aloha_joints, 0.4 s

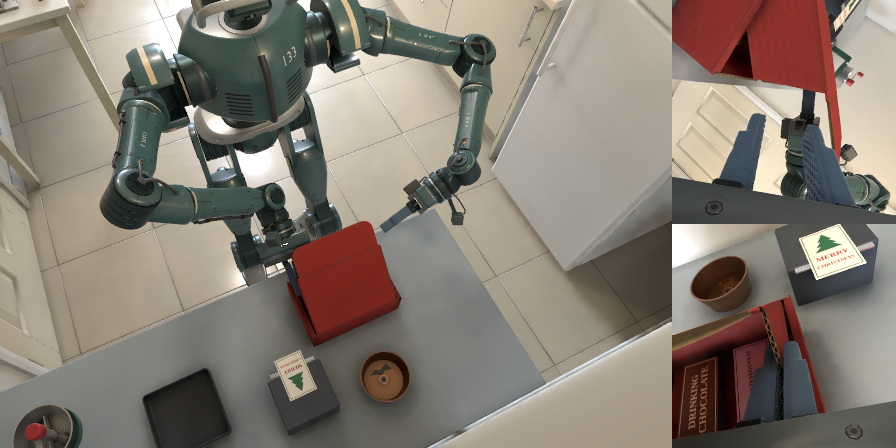R joints 106 21 -131 122 -154 76 131, 503 -93 116, 84 -2 -54, -7 -100 -7, 3. L joints 67 62 -77 101 -41 49 37, 467 135 168, 9 -90 -42, 38 -36 85, 30. Torso joints 389. Base. Camera 906 -219 1217, -41 21 -88, 43 90 2
[1.177, 1.078, -1.345, 1.759, -0.712, 0.848, 0.638, 0.28, 1.849, 0.368, -2.286, 2.124, -2.689, 1.335, 2.285, 0.02, 0.389, 0.000, 0.000, 0.000]

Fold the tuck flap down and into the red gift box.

[1.070, 0.995, -1.262, 1.581, -0.443, 1.022, 0.540, 0.28, 1.848, 0.368, -2.286, 2.122, -2.688, 1.333, 2.285, 0.04, 0.389, 0.000, 0.000, 0.000]
